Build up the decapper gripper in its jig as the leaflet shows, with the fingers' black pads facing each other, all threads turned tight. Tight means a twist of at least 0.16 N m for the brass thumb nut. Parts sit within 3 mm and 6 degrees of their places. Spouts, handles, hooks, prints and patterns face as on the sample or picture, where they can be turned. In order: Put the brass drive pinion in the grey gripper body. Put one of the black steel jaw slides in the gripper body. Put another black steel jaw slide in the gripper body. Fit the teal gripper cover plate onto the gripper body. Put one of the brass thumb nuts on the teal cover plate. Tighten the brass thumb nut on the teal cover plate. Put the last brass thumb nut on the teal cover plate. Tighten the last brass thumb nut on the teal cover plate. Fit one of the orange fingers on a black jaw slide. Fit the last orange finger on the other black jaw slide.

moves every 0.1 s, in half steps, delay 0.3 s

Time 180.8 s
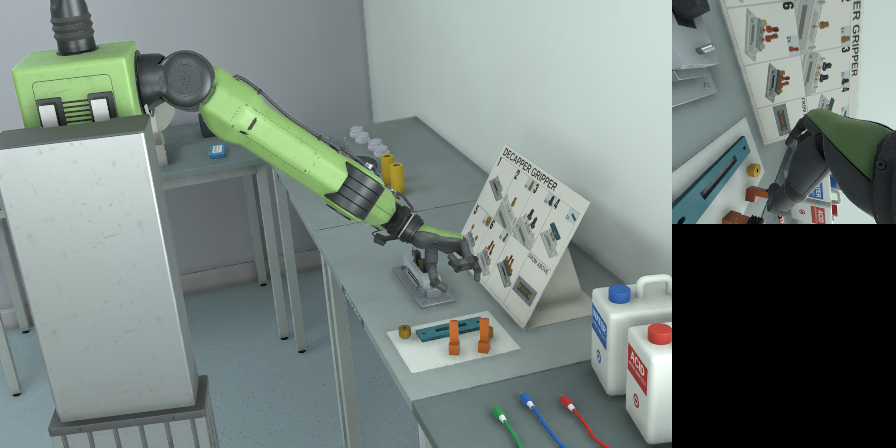C523 R543720670530573439591498542037t516511615i515582617m506544574r490540566e494646626

R493510495505468512500t500504498i500497499m500500498r500500498
R493512495504468513500t499498501i499502499m499500501r500500501
R495512494505468514500t500501500i500498497m499500500r500500499
R495510494503468516500t500498497i500502496m500500502r500500502
R495510494501468516500t500500499i500500501m501500500r500500501
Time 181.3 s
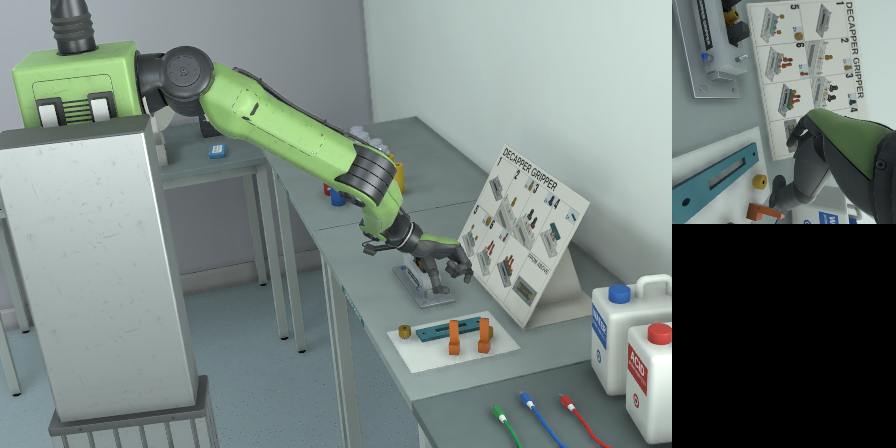C523 R542723670541579455573500568029t515517610i516578613m507544573r490540565e500636617

R496510496499470517500t500503499i500497500m500500498r500500498
R496510496499470517500t500499500i500500499m499500500r501500500
R495508494499470517500t500502499i500497497m500500499r500500499
R495508494498470518500t501505499i501495498m500500497r500500497
R497508494499470517500t501499498i500502499m500500501r500500501
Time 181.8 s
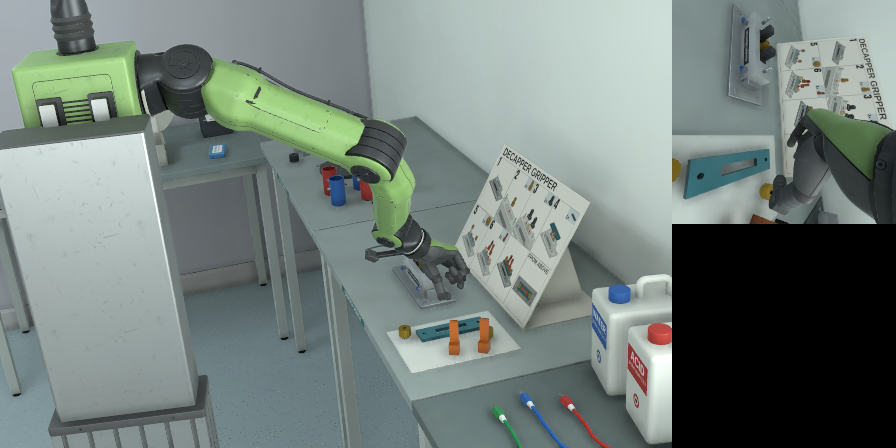C523 R541726669540586469549508587028t515517609i516577610m506544573r490540566e505625615

R499510496500470518500m500500502r500500502
R497508497503470519500
R497508497506470519500
R497508494509470516500
R497510494511470512500
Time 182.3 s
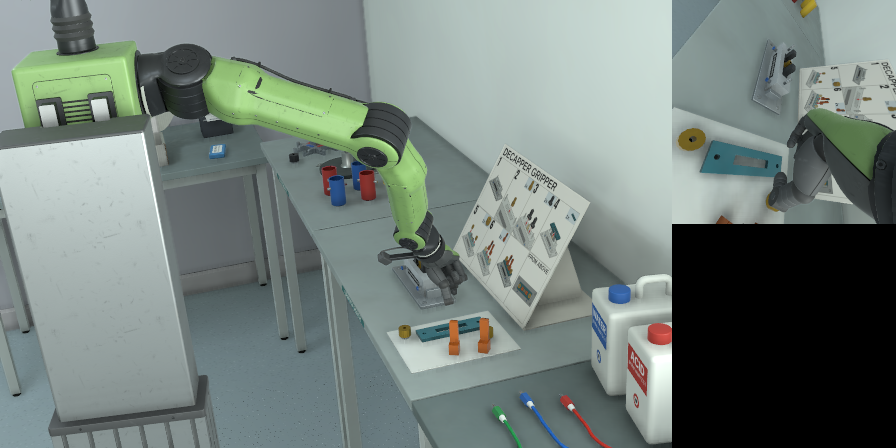C523 R540728668533592479520515597027t516518607i516576607m506543573r490540565e507619616

R496510496515470508500
R495510494514468504500
R493510493514470498500
R495506497510482499500
hold
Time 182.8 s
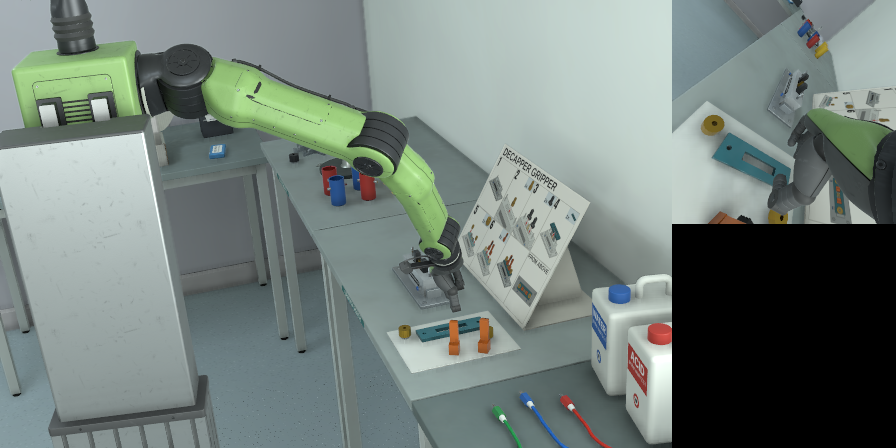C523 R539731667525597496490507599029t516516607i516578607m506544574r490540566e505623614

hold
R500500500
hold
R500510500e500510500
R500526500e500526500
R500542500e499542499
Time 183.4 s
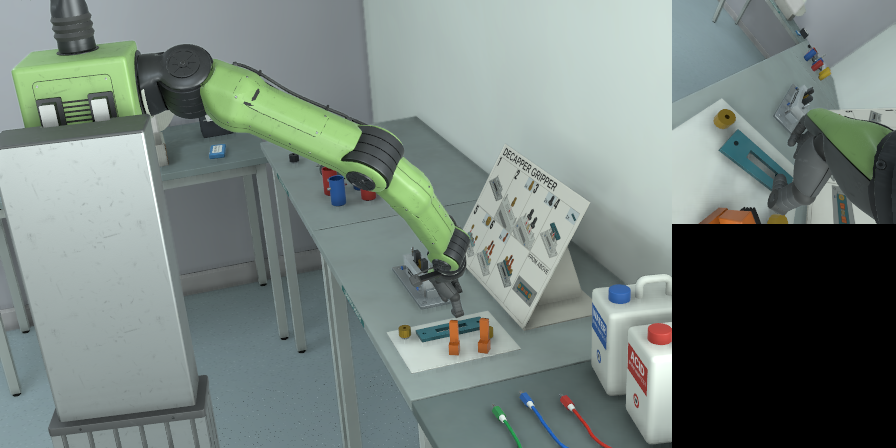C523 R538732667525597506476500597029t516516607i516578607m506544574r490540566e503627612

R501548501e497548500
R501546501e499546499
R500536500e501536501
R499520501e501520501
hold
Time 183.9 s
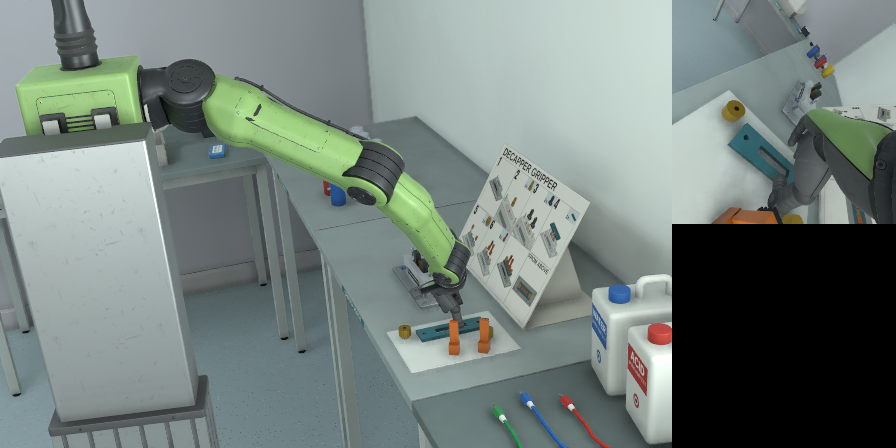C523 R538740667525597507476500597029t516516607i516578607m506544574r490540566e503635612

hold
hold
R499500499t500504500i500496500
R499500499t500505499i500495500
hold
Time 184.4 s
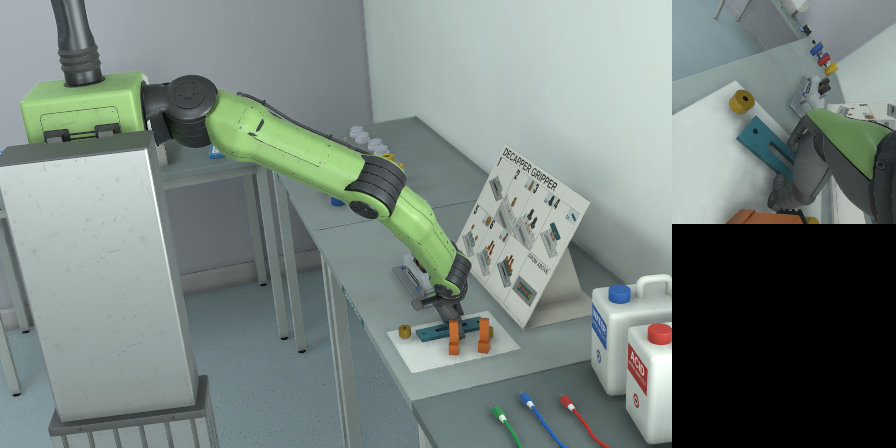C523 R538745667525597506476500597029t516516607i516578607m506544574r490540566e503640612

Rt501503500i501495500
Rt500501500i500498499
Rt500506499i501492498m500500498r500500498
Rt501512497i502487495m500500497r500500497
Rt501514496i502486494m500500497
Rt502515495i503484494m500500497r500500497
Rt502516495m500500497r500500497
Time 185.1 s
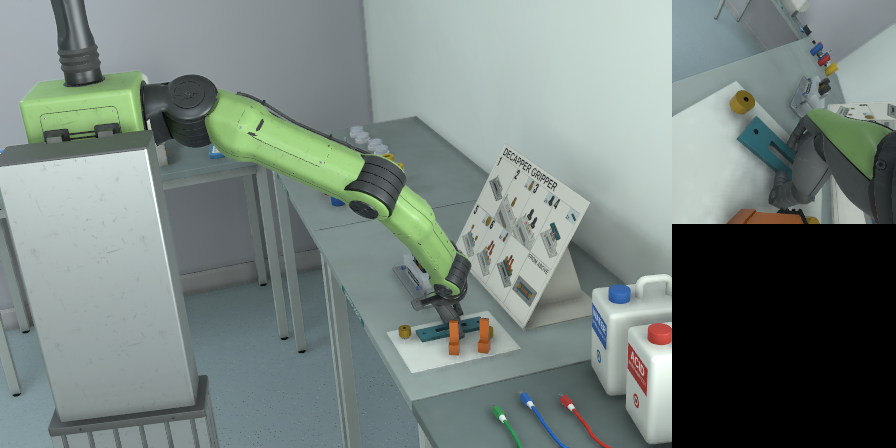C523 R538745667525597506476500597022t516521606i517573607m506544574r490540566e503640612

Rm500500497
Rt501516495m500500497r500500497
hold
Rm500500497r500501497
R499490499e499490499
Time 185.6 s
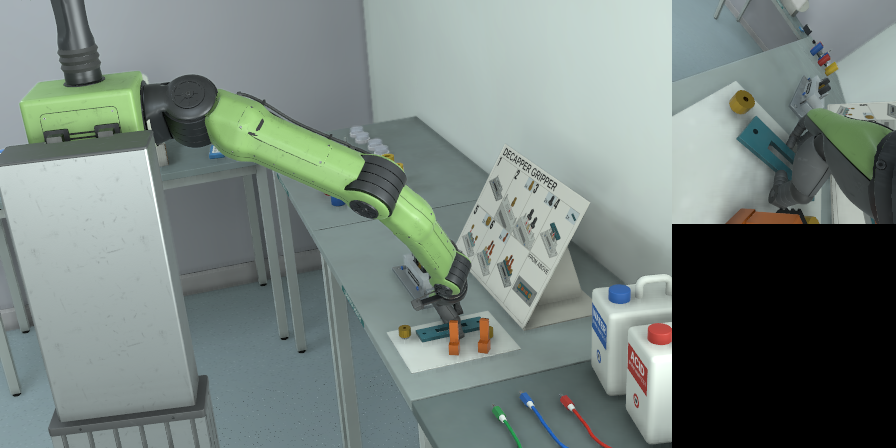C523 R538745667525597506476500597022t517521607i517572608m506544569r490540561e503640612

R499476499m500500497r500501498e499476499
R499464501e500466500
R497464500e500466500
R497476500t501516494m500501499r500501499e500478500
hold
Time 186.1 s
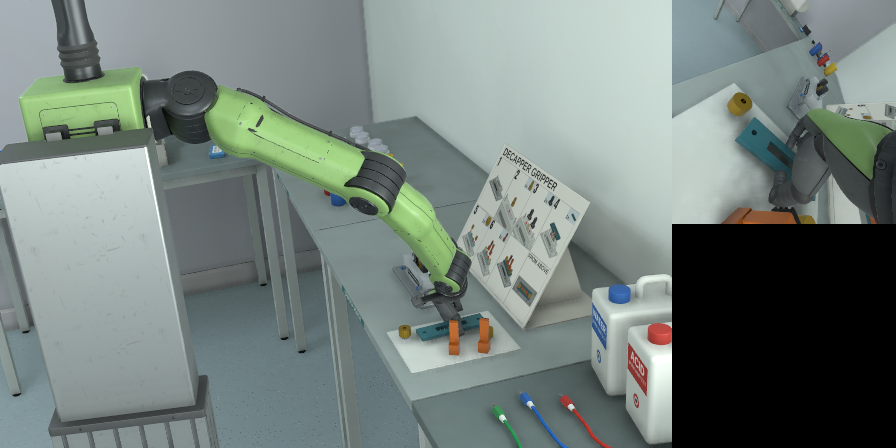C523 R538743667525597506476500597022t517521607i517572608m506544564r490541557e503638612

hold
hold
hold
hold
R498484513494508505500
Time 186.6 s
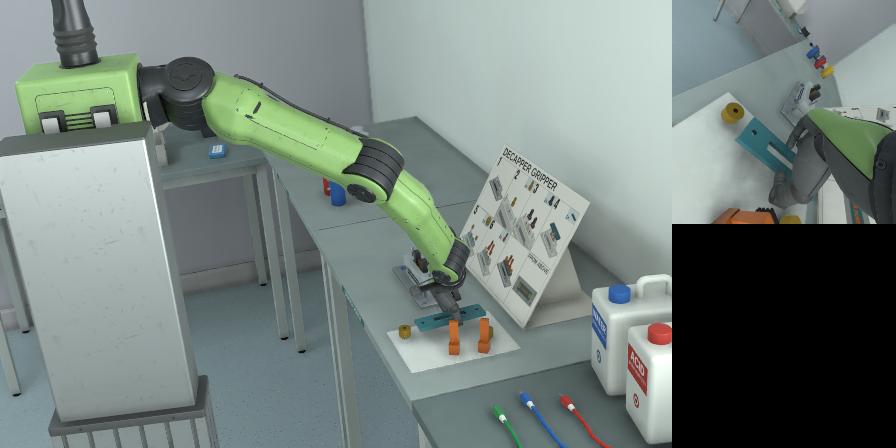C523 R537738667525597506476500597022t517521607i517572608m506545563r490543556e503633612

R497470527491516511500
R496468538488524511500
R493472544488532505500
R490476546492534500500
R489478545495534494500
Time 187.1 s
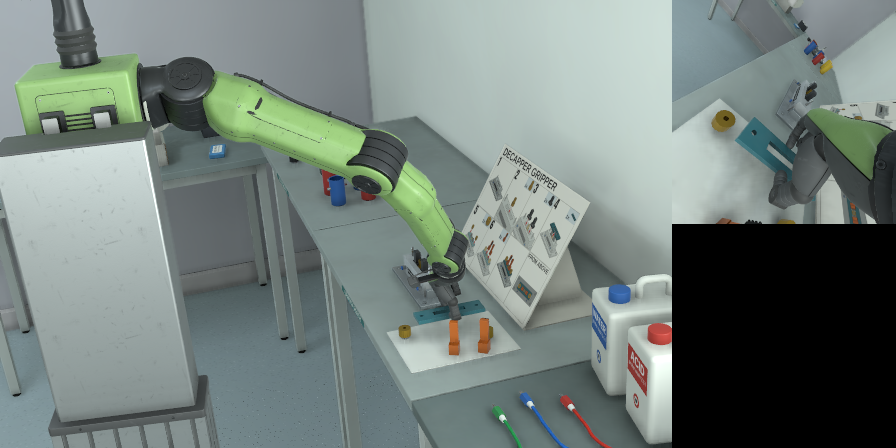C523 R537735669521598502482502598022t517521607i517572608m506545563r490543556e505628614

R489480542498534489500
R491482538504534486500
R491484538508532488500
R491484538511532488500
R491484538513532488500
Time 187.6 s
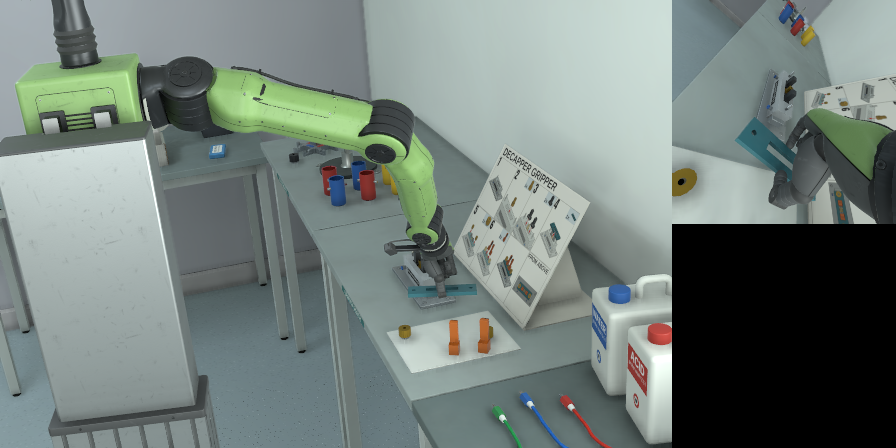C523 R535729681522597489513508599022t517521607i517572608m506545563r490543556e510619623

R491486541515532489500
R491488541513532491500
R491488541512532489500
R491488543508534491500
R492488545506536492500
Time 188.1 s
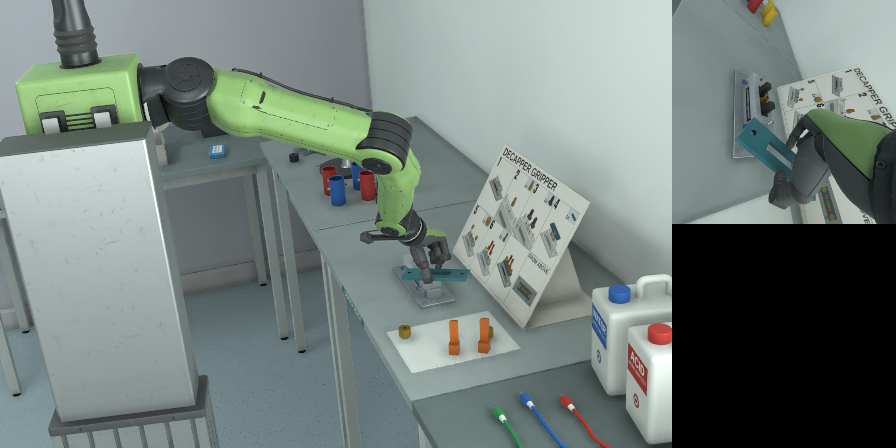C523 R533724691529595491543495590022t517521607i517572608m506545563r490543556e508626622

R492488545503536495500
R493488544500536497500
R493490544499536501500
R493492544498536504500
R495494542501534507500
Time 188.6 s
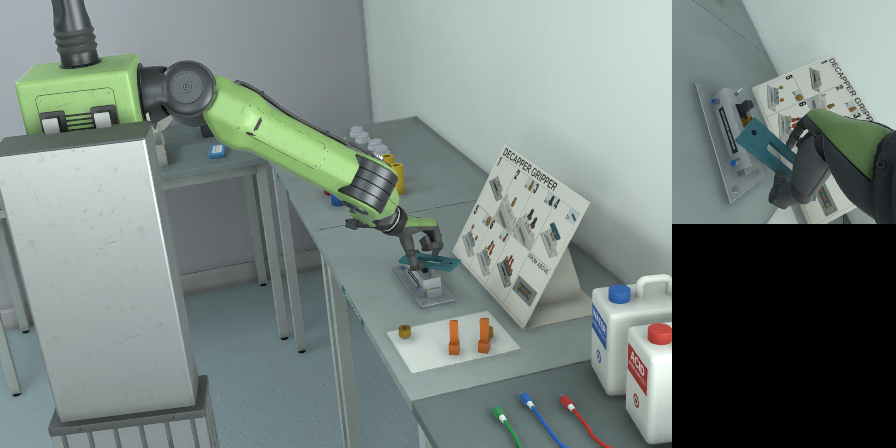C523 R530722702532594487569486571022t517521607i517572608m506545563r490543556e499645625

R495496542501534510500
R496502541502534511500
R495508539504532513500
R495520531505526512500
R496526522507518510500
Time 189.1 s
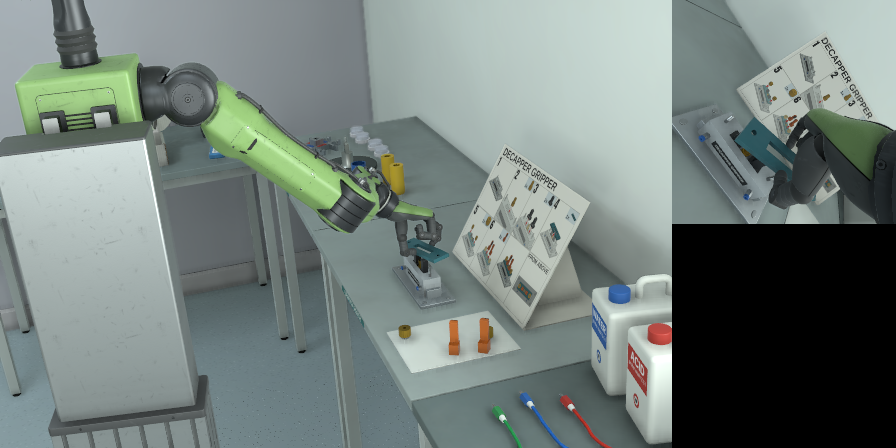C523 R528720714521595477589491544022t517521607i517572608m506545563r490543556e488658642

R498518510
R499504501501502501500
hold
hold
hold
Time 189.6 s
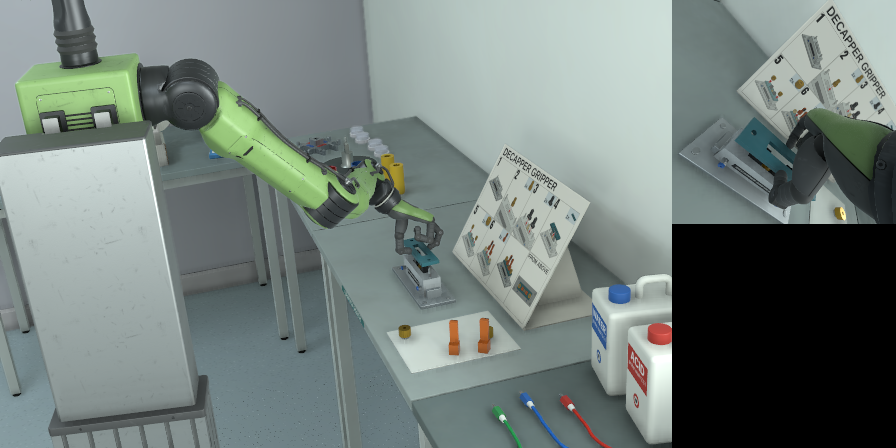C523 R527725722506597478597499524022t517521607i517572608m506545563r490543556e481661655

R500500500
hold
R500502500t502517493i502485494r500501500
R500504500e500506500
R500506500e500508500
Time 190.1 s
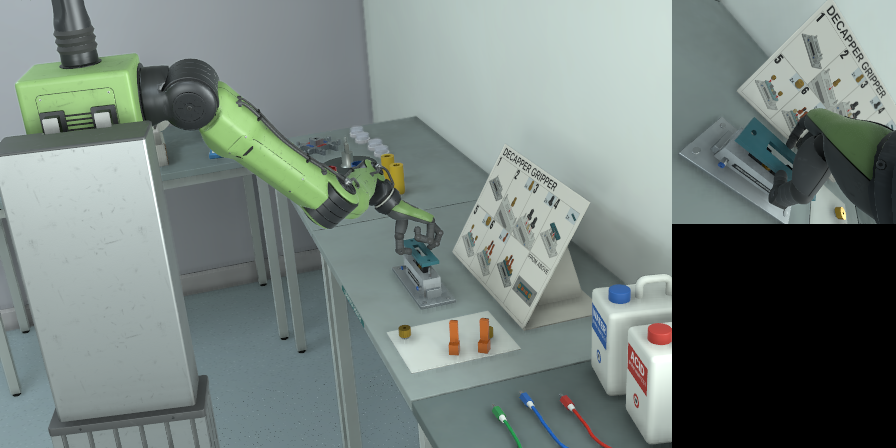C523 R527725721506597478597499524022t517521607i517572608m506545563r490543556e481661655

R500506500e501508499
R500506500e500508500
R500508500e500510500
R500508500e500510500
R500508500e500510500
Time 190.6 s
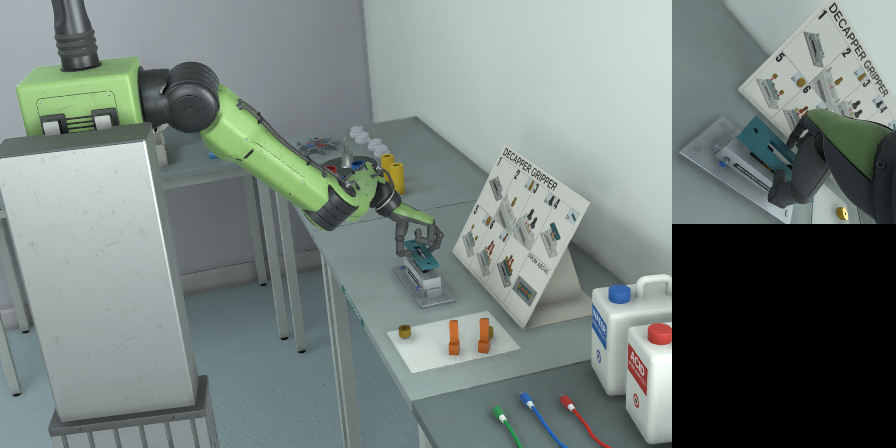C523 R527727721506597478597499524022t518522607i517573608m506545563r490543556e481662655

R499508501e500510500
R499510499e500510500
R500510500e500510500
R500510500e500510500
R500510500e500510500
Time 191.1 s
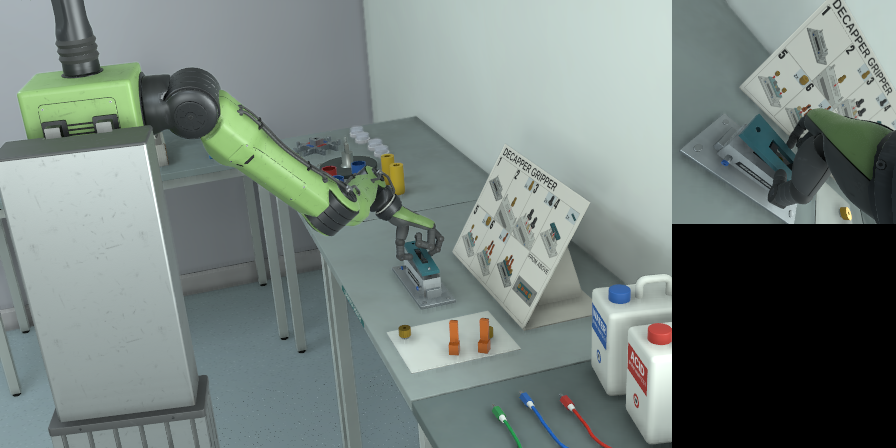C523 R527729721506597478597499524022t518522607i517573608m506545563r490543556e481665655

R500508500e500510500
R500506500e500508500
R500504500e500506500
R500506500e500506500
Re500506500
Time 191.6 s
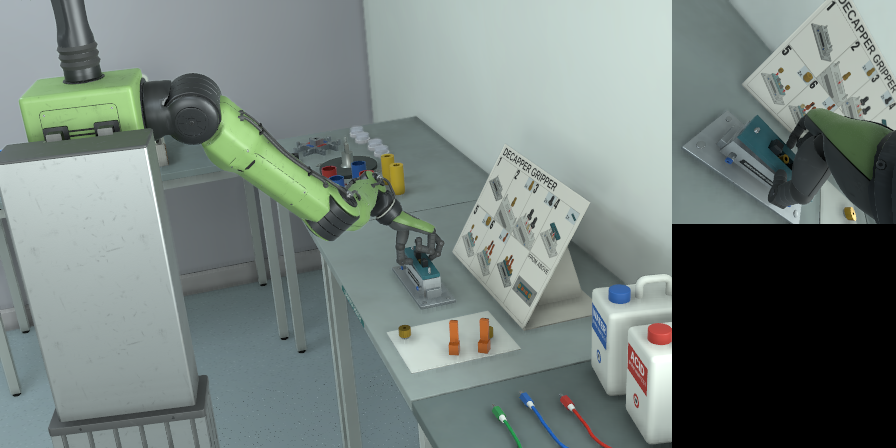C523 R527732721506597478597499524022t517521607i517573608m506545563r490543556e481667655

R501500501
hold
hold
R500500500
hold
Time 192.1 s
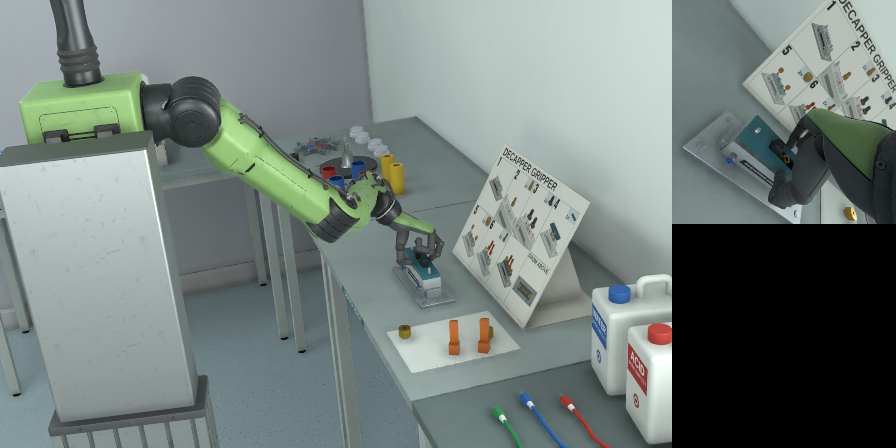C523 R527732721507597478597499524022t517521606i517572608m506545563r490543556e481668655

hold
R500502500
R500504500
R500506500
R500508500
R500510500e500508500
hold
Rt502516495i503484494
hold
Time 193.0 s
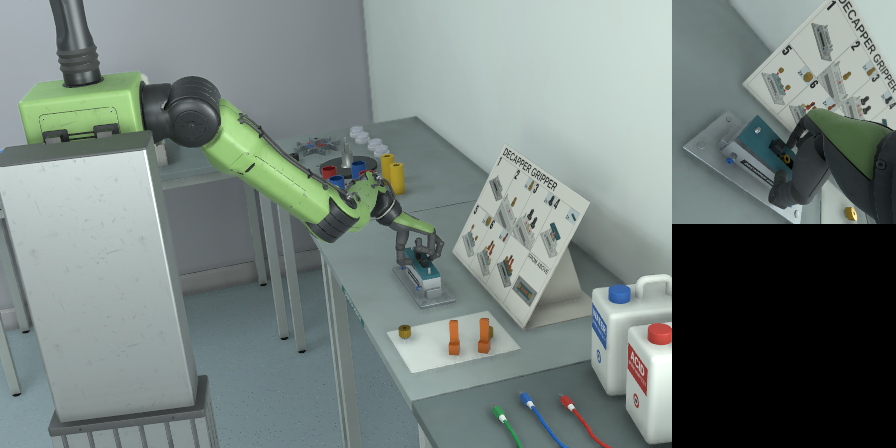C523 R527732721507597478597499524022t517521606i517573608m506545563r490543556e481668655

hold
R500506500
R501502499
R501500499499500499500
R501498499
R501500499
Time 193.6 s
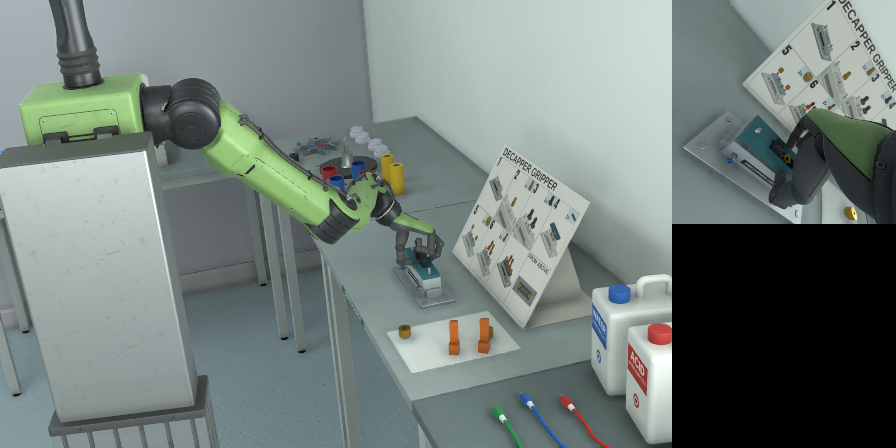C523 R527732721507597478597498524022t517522606i517573608m506545563r490543556e482669655

R501502499
R501504499
R500508500
R500510500500500500500
hold
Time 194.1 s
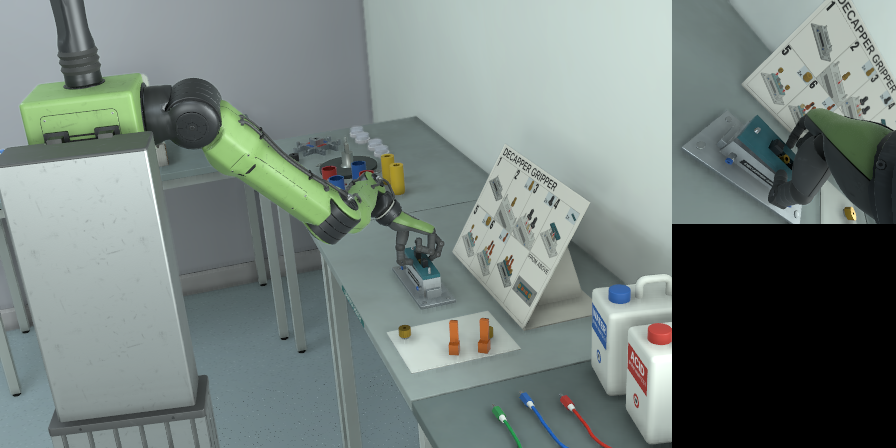C523 R527732721507597478597498524022t517521606i517573608m506545563r490543556e482669655

R501510499499500501500
hold
hold
R500506497
R502502496499500499500
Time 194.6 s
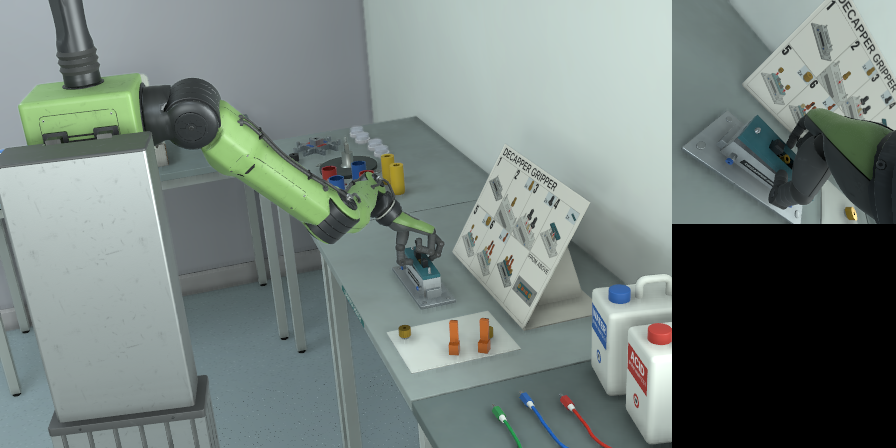C523 R527732721507597478597498524022t517521606i517573608m506545563r490543556e482669655

R502500496
R502500493
hold
R500502494
R500504497
R500506497
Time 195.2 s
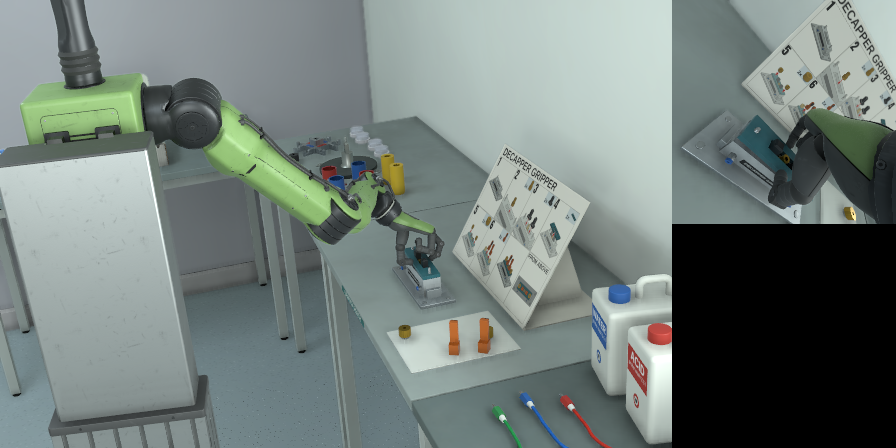C523 R527732721507597478597498524022t517521606i518572608m506545563r490543556e482669654

R500508497
R500510497
hold
hold
R500504500
R499502501
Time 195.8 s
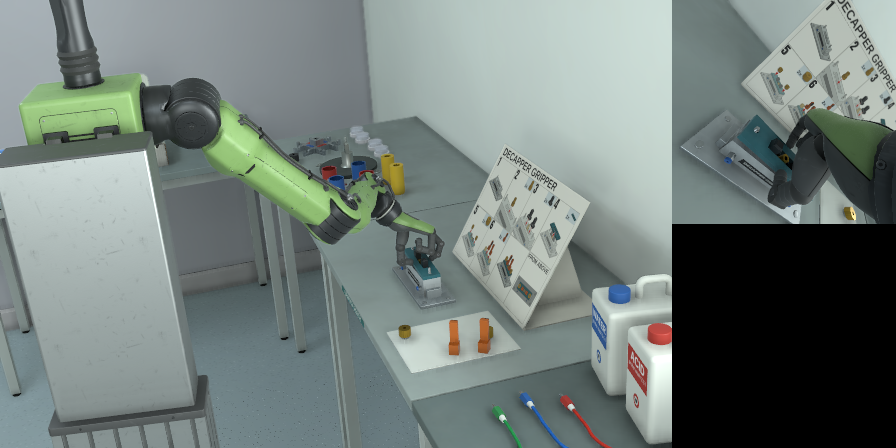C523 R527732721507597478597498524022t518521606i517573608m506545563r490543556e482669655

hold
R496502501500500500500
R496504501
hold
R497502500500500500500
R499502499
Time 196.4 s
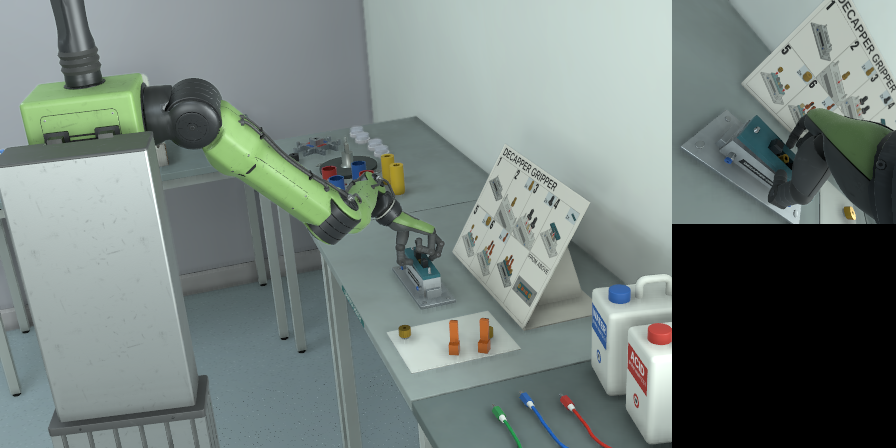C523 R527732721507597478597498524022t517521606i517572608m506545563r490543556e482669655

hold
R500502500500500500500
hold
hold
R500500500
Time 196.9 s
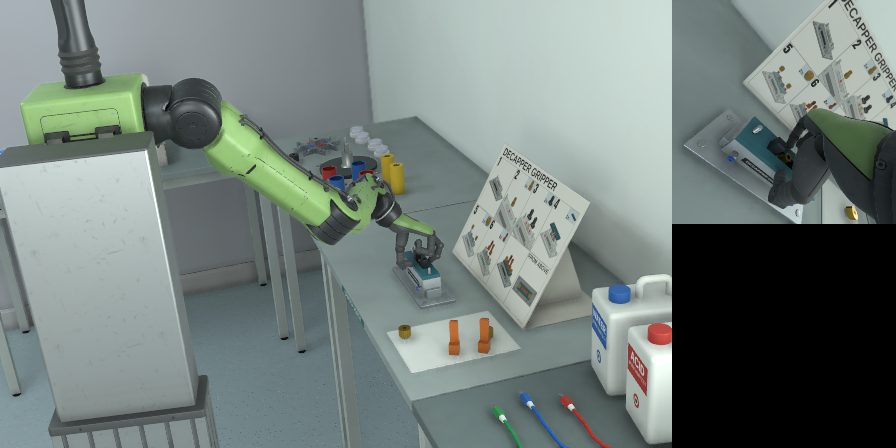C523 R526733721507597478597499524022t517522607i517573608m506545563r490543556e481669655

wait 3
R500502500t501510497i501490496
R500504500t500502500i500498500
Rt500499500i500501500
Rt500497500i500503500
Rt498496500i500504500
Rt498495501i500505500m500500502r500499502
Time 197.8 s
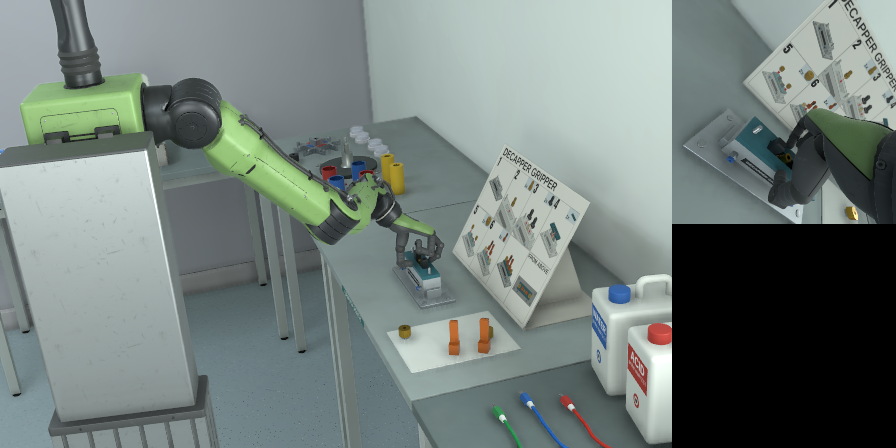C523 R527733721507597478597499524022t517521607i517573608m506545563r490543556e481669655

Rt499497501i499503500m500499506r500498505
Rm500498507r500499505
Rt501500500m500499507r500499505
Rm500500505r500499505
R500494500m500501504
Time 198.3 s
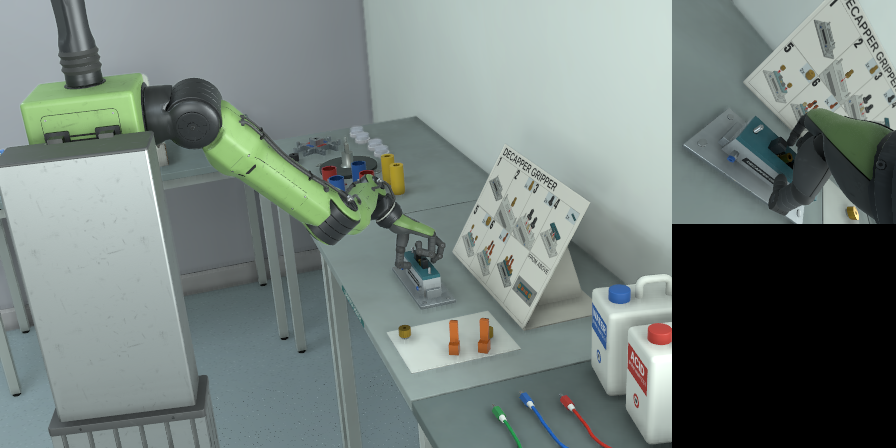C523 R527734721506597478597499524030t515516607i517578608m506544565r490542558e481669655

R500482500r500499503e500484500
R500472500e499470501
R500472500m500500501e499468501
R499484499e500482500
hold
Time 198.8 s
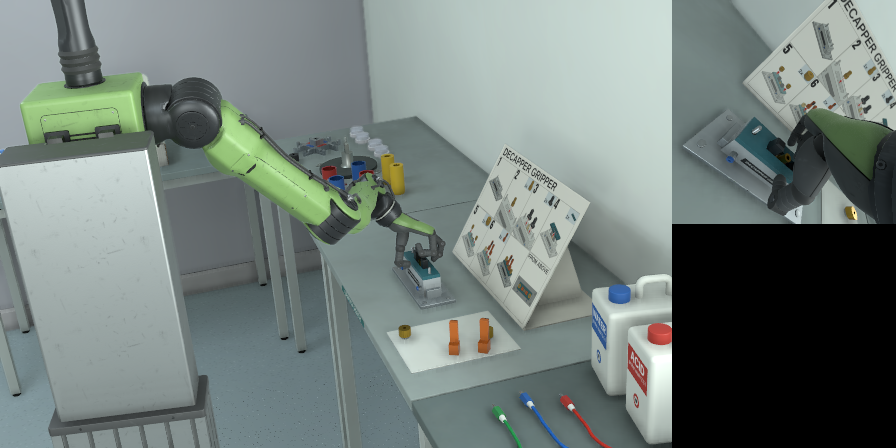C523 R527732721507597478597499524030t516516607i516578608m506544574r490541565e482668655

hold
hold
hold
hold
Rt500499502i499501503
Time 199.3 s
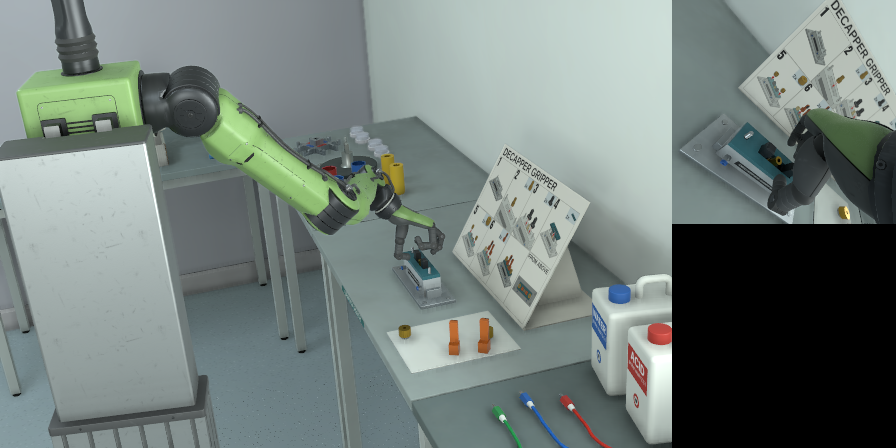C523 R527728721507597478597499524030t516516607i516578608m506544574r490540566e481664655

Rt501494509i498508511
Rt503485515i499518516
Rt499477513i500523511
Rt498480507i501514505
Rt499488501i501508500
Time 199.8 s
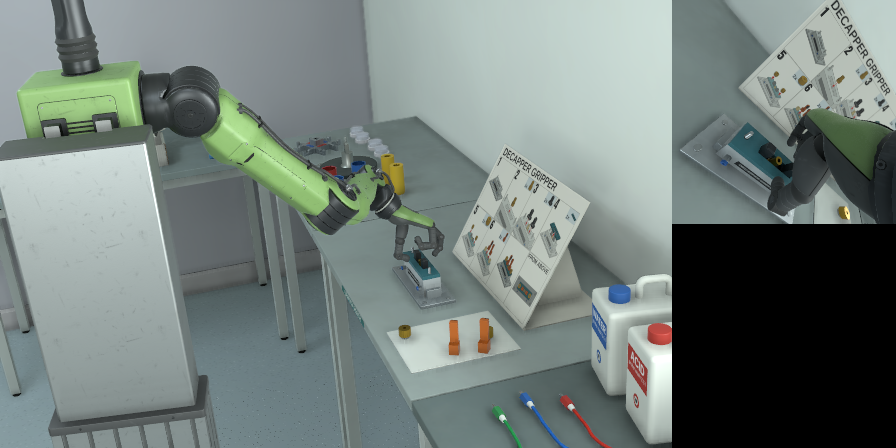C523 R527728721507597478597499524037t517512613i514584616m506544574r490540566e481664655

Rt499494499
hold
hold
R500496497t499501500i500499500
R503484489499500496500t499509501i499491501
R510472472499498490500t500512502i500488501
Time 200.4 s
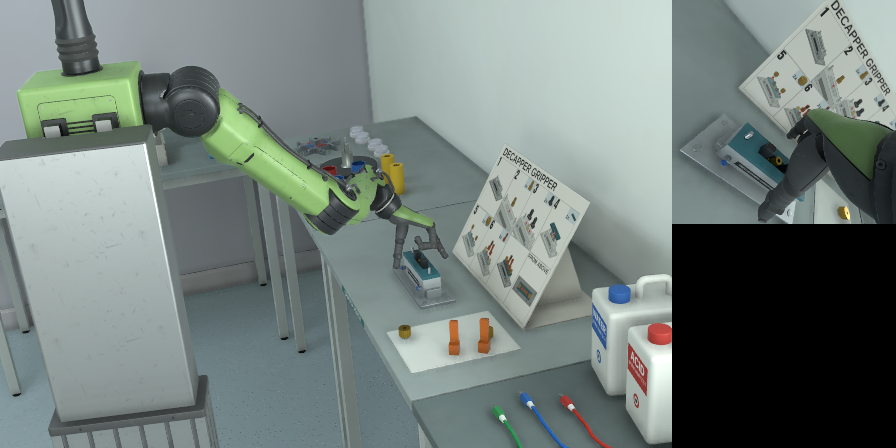C523 R527728721507597478597499524071t516488623i515604624m506544574r490540566e481664655

R520476444501494483500t500515501i500492500
R530486417505490479500t500513500i500496498
R536498406511488479500t500511500i500493499
R536506406516486485500t500511500i500490500
R535512410519484494500t500511500i500488500
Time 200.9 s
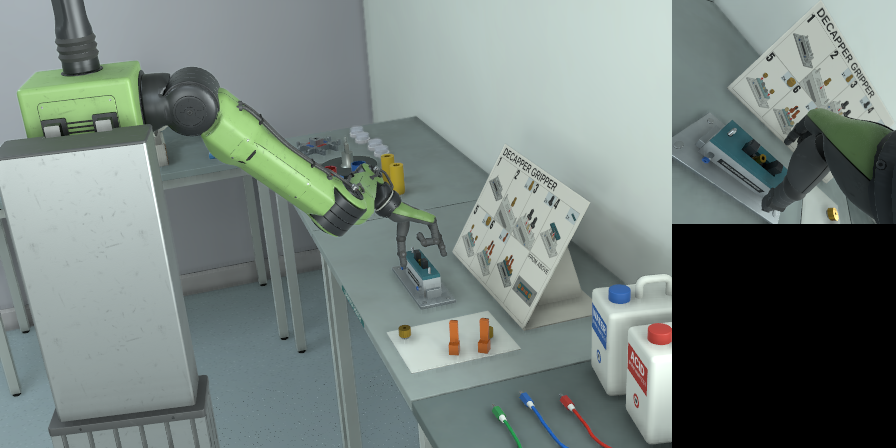C523 R529724715514596478596491526053t515499625i515591627m506544574r490540566e486662646

R534514415517482501500t500510500i500489500
R534516418515484511500t500504500i500497500
R536518417512486519500t500502499i500495499m500500499
R537522413504488523500t500500499i500496500m500499500
R538524410497490527500t500503500m500499500
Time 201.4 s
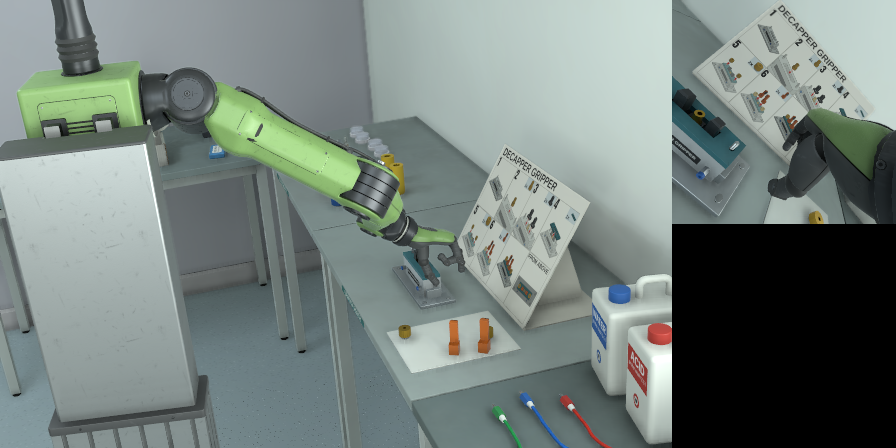C523 R540725691527596495590477537028t515517625i515577626m506544574r490540566e502643622

R539524409493492525500t500502500i500498500
R537522413492494521500t501508499i501492498m500501498r500500498
R529518431495496515500t500501500i500498500m500501500r500500501
R520512450497498508500t500504499i500494499m500500499r500500499
R510506475t499498501i499503501m500500501r500500501
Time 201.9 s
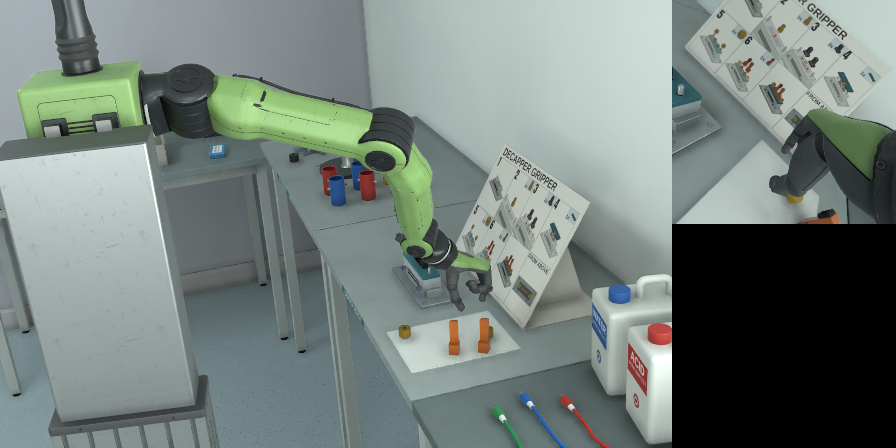C523 R550731668506600500589494546022t515520624i515572626m506543574r490540566e510622620

Rm500500501
R499498501500500500500
hold
R500500500i500501500
hold
